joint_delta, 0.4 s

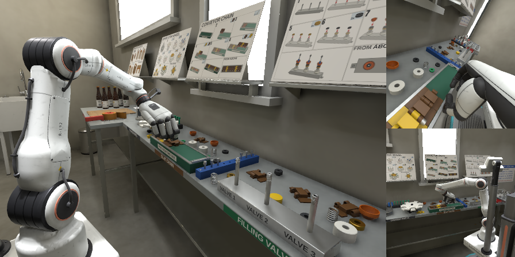R joints -30 8 99 -76 110 100, 550 88 78, 22 -11 -97, -9 -99 9, 9, tips 25 45 155, 25 88 157, 9 61 105, -14 57 94, -31 56 84. Torso joints 267. Base. Camera -39 -573 364, 72 64 -25, 67 -75 1

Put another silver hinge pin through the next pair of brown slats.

R622556429437504128499t500500500i500500500m500501500r500500500l501501500 B500500500
